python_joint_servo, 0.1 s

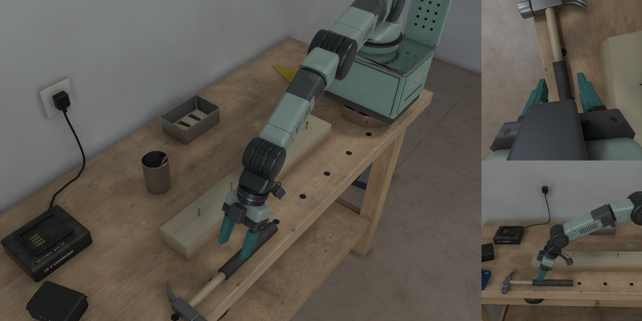R joints -10 85 -5 29 0 43 11, 763 77 958, 41 -1 -91, -1 -100 0, 54. Camera 1289 535 1840, -57 -48 -67, -65 76 1
arm.servo_j([-0.179, 1.481, -0.082, 0.501, -0.004, 0.742, 0.197])
arm.gripper.move(0.054)

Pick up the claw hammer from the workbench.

arm.servo_j([-0.181, 1.517, -0.084, 0.434, -0.005, 0.764, 0.202])
